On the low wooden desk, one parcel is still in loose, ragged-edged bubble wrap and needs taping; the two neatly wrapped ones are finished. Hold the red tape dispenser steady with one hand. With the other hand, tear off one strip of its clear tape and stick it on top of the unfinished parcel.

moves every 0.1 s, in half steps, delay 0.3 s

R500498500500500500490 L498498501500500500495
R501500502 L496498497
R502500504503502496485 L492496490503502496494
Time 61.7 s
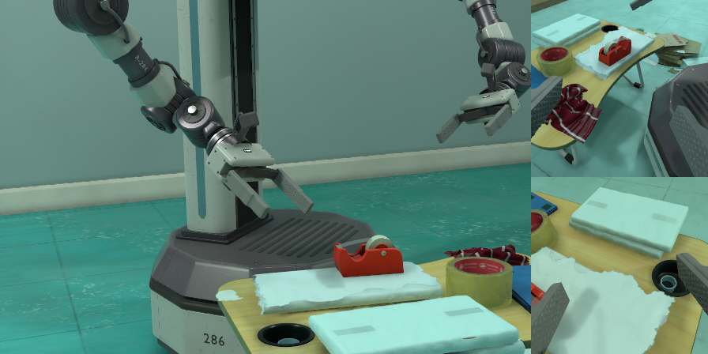C512 R507575554561553441438485423104e429493577 L598562646439536429432522570104e619480731

R504502507504506491500 L485494476503506494500
R507502512506510485491 L474490462506508490497
R510504518510514481500 L462486443508512486500
R514504522512518475488 L452480426513514482496
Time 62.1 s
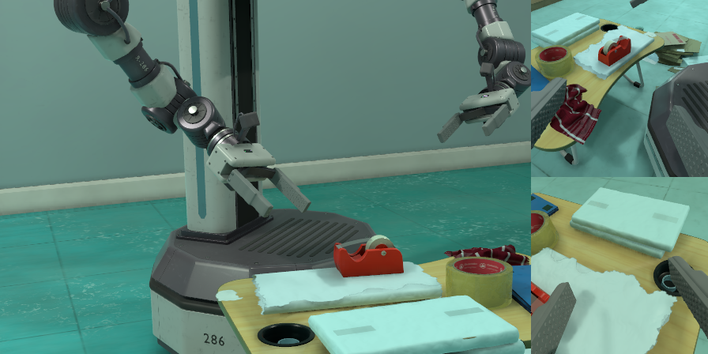C512 R508575554561552441437487423088e429493577 L597561645439537430433523571096e620479730

R517506523514520472500 L445478416515518478500
R518508524514520472489 L443478413515518478496
R516508525516520471500 L443478413515518478500
R516508525515522469489 L443478413515518478496
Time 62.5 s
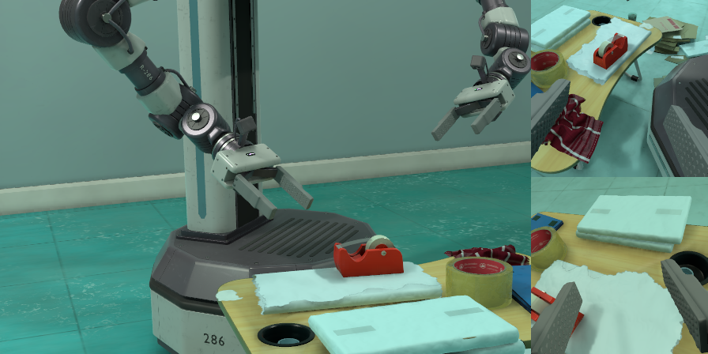C512 R510576558562547438428502430072e429497583 L589558632438548438442524578089e623474720

R516506525515522469500 L443478413515518478500
R516506525515520469488 L444478414515518478495
R517506527516520471500 L445476412515518478500
R517508527514520472488 L446474409514518476500
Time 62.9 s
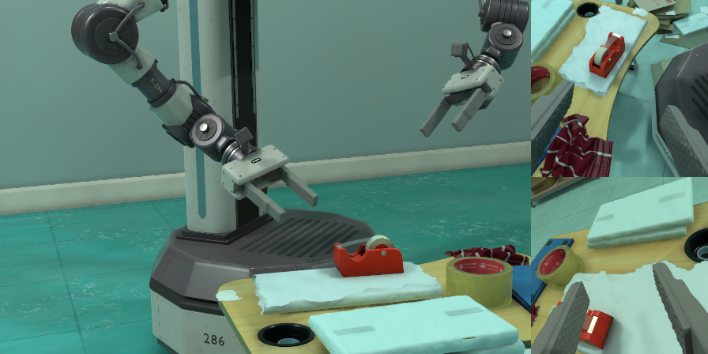C512 R514578563562541433422526443056e431505594 L577554614439564453456523587082e625465698

R516508525513522470500 L446474411514518476500
R513508525513522470490 L449476416514518479500
R514506526516520471500 L453478427513516482500e424476398
R516508525516520471495 L462482439509512484500e431486419
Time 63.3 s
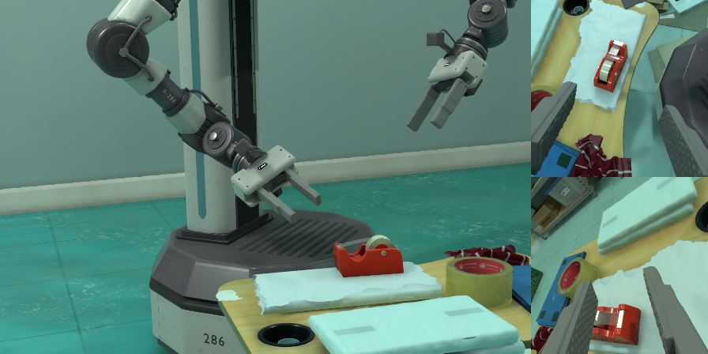C512 R517580568560536429422547458040e434511604 L566550595445577468471519594077e617456672

R515508524516520471500 L474486457507508487500e446492443
R515510524514522472497 L483490473505506493500
R516510521514522472500 L492496489
R518512520515522469497 L496498497
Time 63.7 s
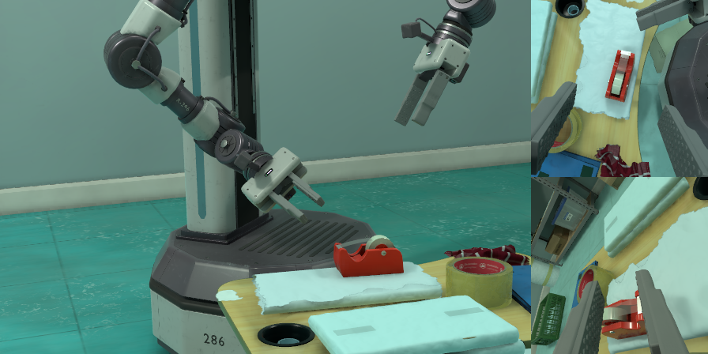C512 R520582573556532424429567476030e438517615 L558546581452586480483513598077e602450651

R516512516515520469500
R515514515516520471496
R516514512516522471500
R517516514516522471497
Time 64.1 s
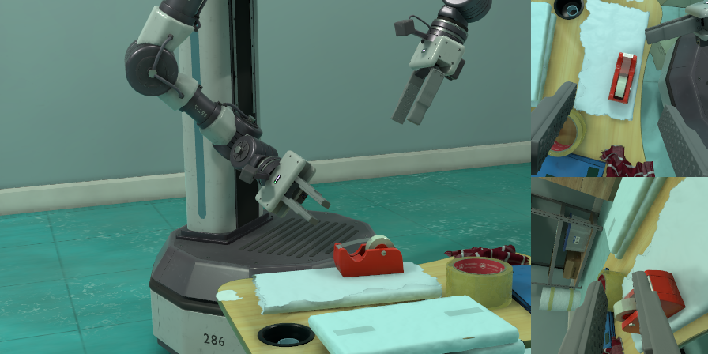C512 R523584577551529419443582494024e445521625 L556545579454587483485512598077e597449646

R518516515515522469500
R515516515515522469500
R515516515514520472500
R515514515515520473500
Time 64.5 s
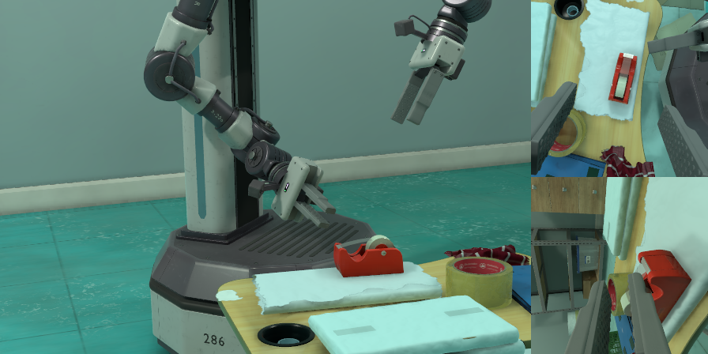C512 R527588579544528415462592511017e453524633 L556545579454587483485512598077e597449646

R513514511513518477500
R512512509511516478500e532508512
R508508507507510485500e522510499
R504504507506506490500e513506495
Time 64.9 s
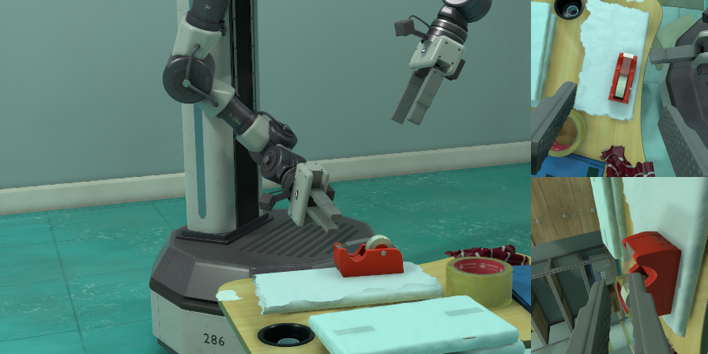C512 R530591582538529412481595523017e461526641 L556545579454587482485512598077e597449646

R502502504503504496500e509504495
hold
hold
hold
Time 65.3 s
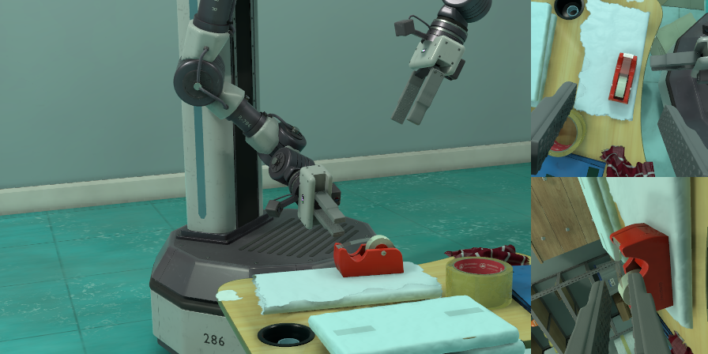C512 R531593583535530411495595530017e466528642 L556545579454587482485512598077e597449646

hold
hold
hold
R498496501
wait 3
R501498502
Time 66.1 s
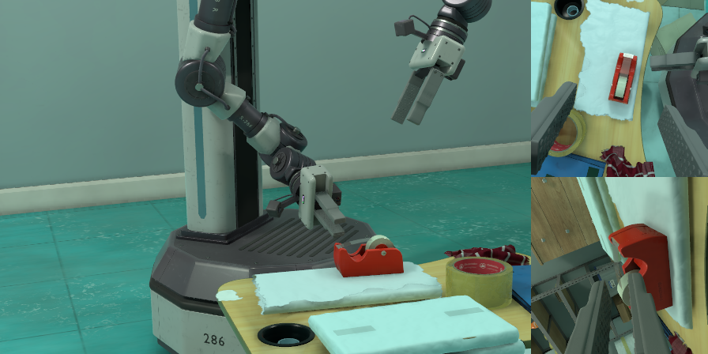C512 R531593583534530411495595531017e467528642 L556545579454587482485512598077e597449646

Re496506500 L499504503e500506500
Re490512499 L499512503e500514500
R498498501e483518498 L501520502e500522500
Re480520497 L500524500e500528500
Re479526495 L499530503e500534500
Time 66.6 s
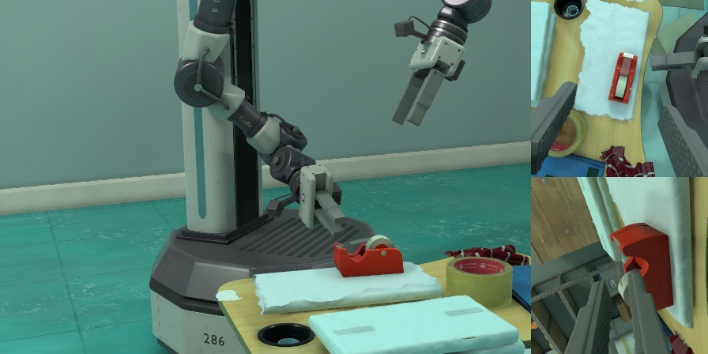C512 R532593583534531411495595531017e466528642 L556546579454587483485512598077e597449646

R500496500499500498500e477530496 L499534503e500538500
Re476534497 L501540502e500542500
Re477536496 L500540500e500542500
Re479536495 L498542501e500544500
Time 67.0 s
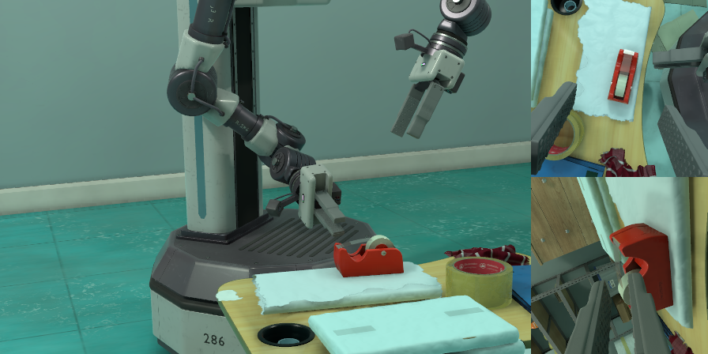C512 R531593583534531411495595531017e463533641 L556552579454587483485512598077e597455646

Re480536497 L498542501e500544500
Re483536498 L499540503e500544500
R500500500e486534499 L501538502e500540500
Re488530500 L501534502e500536500
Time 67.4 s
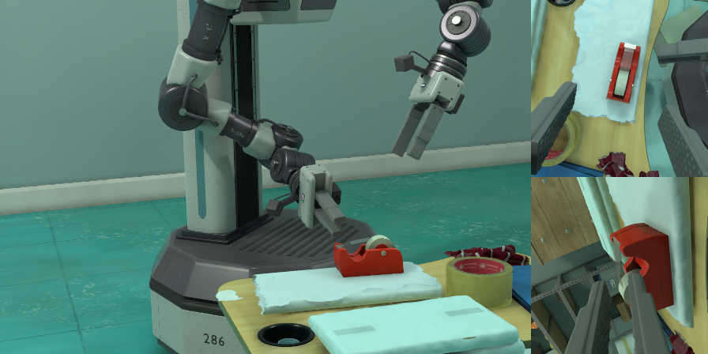C512 R531592583534531411495595531017e458540641 L556561579454587482485512598077e597463646

Re489528501 L500530500e500534500
Re491522500 L498524501e500528500
R498500501e496516500 L498518501e500520500
Re497510499 L499512503e500512500
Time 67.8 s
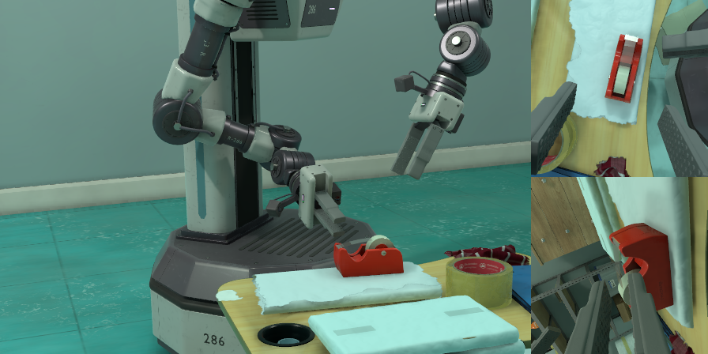C512 R532593583534531411495595531017e454546640 L556569579454587483485512598077e597472646

Le500508500
hold
hold
hold
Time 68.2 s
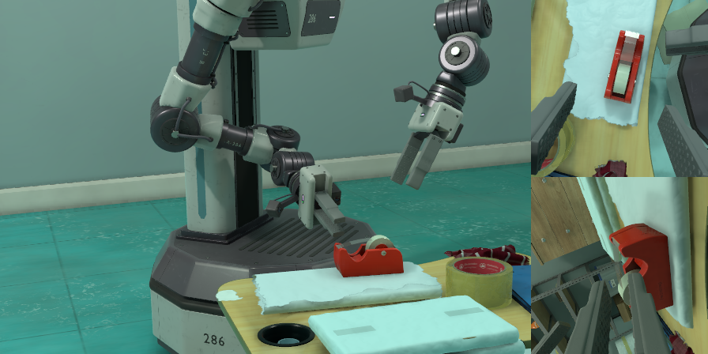C512 R531593583534530411496595531017e453550640 L556572579454587482485512598077e597476646

R501498502 L500502500
Re498508501 L500506500e499508498
L501510502e501514502
L499510503
hold
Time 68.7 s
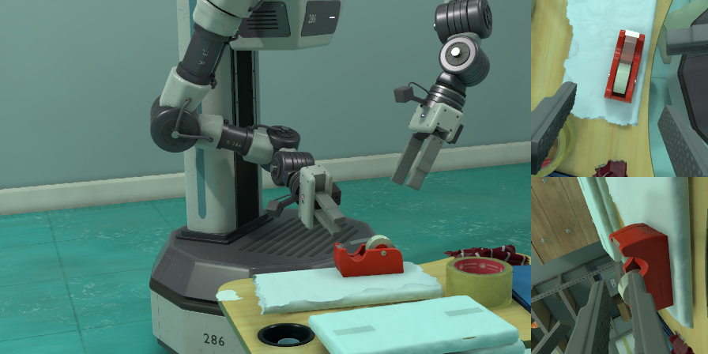C512 R532593583534530411496595531017e453550640 L556573579454587482485512598077e597476646

hold
hold
R501500497 L499514503496500497500
R503500494 L499532503495500496500e502532504
R506500490 L497560506493500495500e501554502
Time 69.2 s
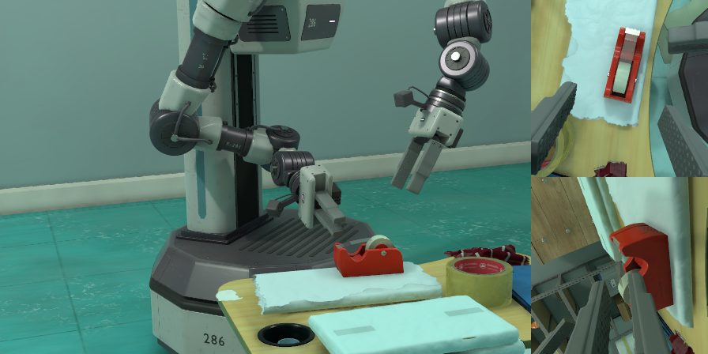C512 R531593583534530411496595531017e452552641 L556574579454587482485512598077e597478646

R508502486e505502504 L496578505492500493500e493564504
R507502485e505500509 L488584502492500493500e484568500
R508502486e505500509 L478578494494500497487e473572497
R506500490e504500507 L475570488e465568490
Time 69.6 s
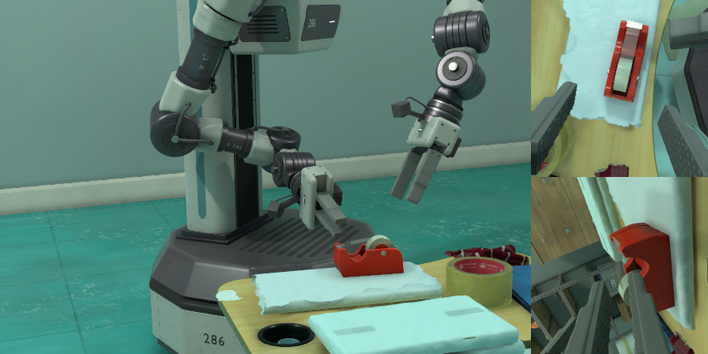C512 R532593582534530411496595530017e453552640 L556581579456587480485515598077e597484646

R503500494e503498510 L475558488499500498460e458554486
R501500497e499498507 L479540491499500498464
L485526493499500498466
L494516497
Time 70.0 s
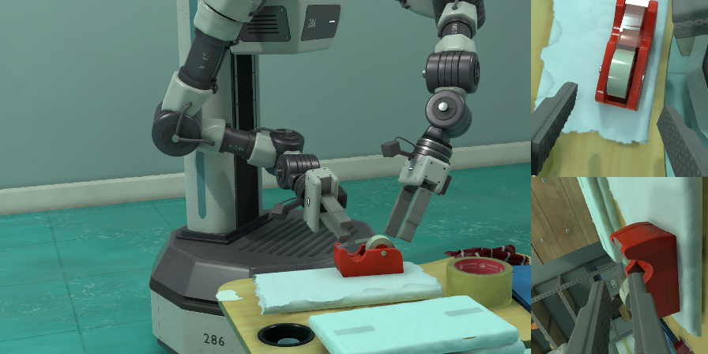C512 R534593579534530411496595531017e454552642 L553598578458588477486519597073e593498646

L497506499
hold
hold
hold
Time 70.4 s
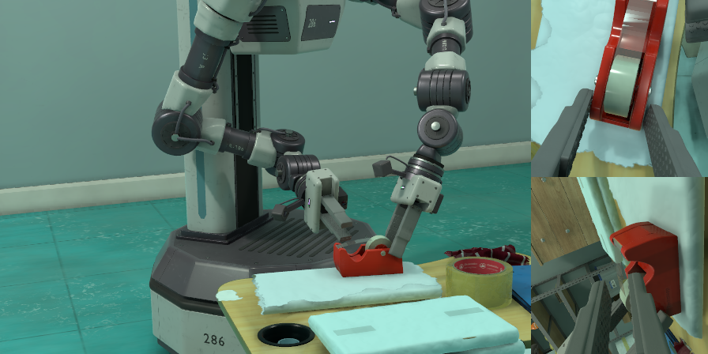C512 R534594579534530411496595531017e454552643 L550604576459588477486519597047e587503644

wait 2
R503500496
R504502491e504500507
R506504481e508500511
R507508476e512504505 L496504502
R509508475e511508492
